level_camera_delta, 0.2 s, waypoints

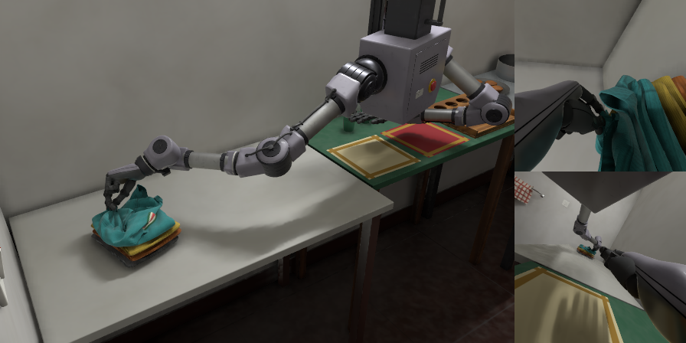R 412 841 1621, -47 80 -38, -76 -58 -29, 29, tips 55 104 74, 30 143 97, 5 154 102, -20 144 98, -44 122 85. L -433 806 1136, -29 70 -65, 94 9 -32, 0, tips 15 -52 122, 22 -63 125, 5 -39 121, -12 -43 55, -28 -40 50. Base. Camera 1703, -1 52 85, 100 2 0

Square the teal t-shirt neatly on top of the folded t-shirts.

R500500500500501501499i500500500m500500500r500500501l500500500 L504503503501498499500t502488494i499511497m500501500r500501500l500501501 B500500500
